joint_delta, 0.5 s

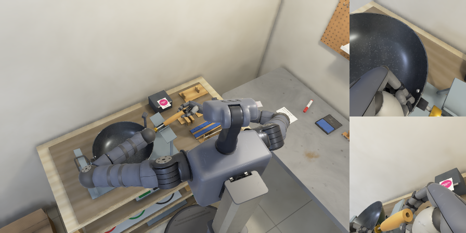R joints 37 47 -64 103 129 -11 6, 506 -22 233, -15 97 -21, 99 15 0, 16, tips 11 30 123, 20 63 125, 6 59 125, -11 43 56, -22 42 51. L joints 52 61 -75 134 33 -80 153, 458 190 191, 34 -57 -75, -44 -80 41, 0, tips 21 -44 80, 17 -47 124, 6 -44 74, -10 -40 66, -22 -39 60. Torso joints 772. Base. Camera -412 401 1478, 57 -24 -78, -36 -93 2

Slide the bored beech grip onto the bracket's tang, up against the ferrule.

R501500499501500500501485t506533486i500478491m500489495r500500500l501500500 L500500500500500500500500t500500500i500500500m500500500r500500500l500500501 B500500500
